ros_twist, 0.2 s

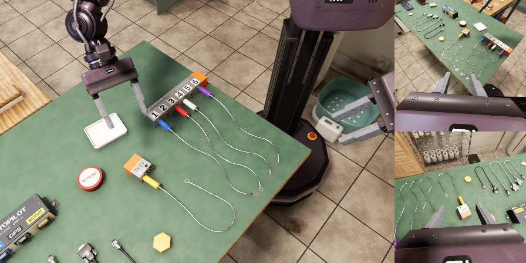R 412 -528 217, 55 32 -77, 60 -79 9, 74. L 467 -73 268, 2 -69 -73, -100 -3 0, 46. Camera 809 -317 757, -55 -7 -83, -6 100 -4

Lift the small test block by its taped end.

right_twist: {linear: {x: 0.006, y: -0.088, z: -0.185}, angular: {x: -0.08, y: 0.27, z: 0.56}}
right_gripper: {position: 0.074}
left_twist: {linear: {x: -0.064, y: -0.157, z: -0.054}, angular: {x: 0.18, y: -0.60, z: -0.44}}
left_gripper: {position: 0.046}
